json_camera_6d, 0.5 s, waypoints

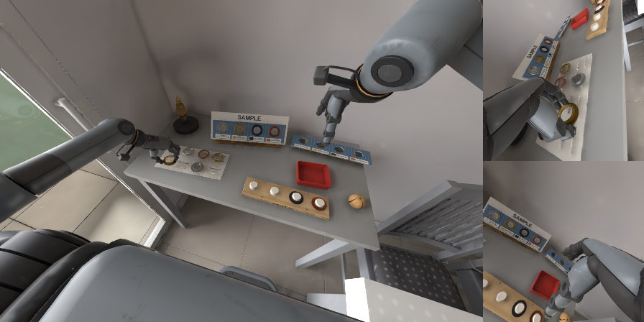R 213 -91 407, 0 63 78, 26 -75 61, 96, tips 17 -13 122, 29 106 123, 6 107 125, -18 107 121. L -313 -11 695, -1 58 81, -90 35 -27, 43, tips 17 -14 124, 26 -73 125, 6 -75 125, -13 -41 59. Base. Camera 594, 0 -63 -78
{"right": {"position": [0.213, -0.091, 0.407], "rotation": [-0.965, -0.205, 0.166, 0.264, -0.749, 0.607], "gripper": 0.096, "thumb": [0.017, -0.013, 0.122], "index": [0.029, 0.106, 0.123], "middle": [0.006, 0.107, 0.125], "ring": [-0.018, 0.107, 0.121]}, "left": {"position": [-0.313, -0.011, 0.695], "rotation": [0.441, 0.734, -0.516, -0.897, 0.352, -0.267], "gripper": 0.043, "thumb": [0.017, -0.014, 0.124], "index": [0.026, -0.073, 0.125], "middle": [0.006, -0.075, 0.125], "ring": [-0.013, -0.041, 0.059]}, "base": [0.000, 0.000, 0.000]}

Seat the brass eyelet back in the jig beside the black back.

{"right": {"position": [0.213, -0.091, 0.407], "rotation": [-0.965, -0.205, 0.166, 0.264, -0.750, 0.607], "gripper": 0.096, "thumb": [0.017, -0.013, 0.122], "index": [0.029, 0.106, 0.124], "middle": [0.006, 0.107, 0.125], "ring": [-0.018, 0.107, 0.121]}, "left": {"position": [-0.135, 0.024, 0.650], "rotation": [0.603, 0.643, -0.472, -0.798, 0.475, -0.372], "gripper": 0.028, "thumb": [0.017, -0.020, 0.123], "index": [0.026, -0.070, 0.124], "middle": [0.006, -0.073, 0.124], "ring": [-0.013, -0.041, 0.059]}, "base": [0.000, 0.000, 0.000]}
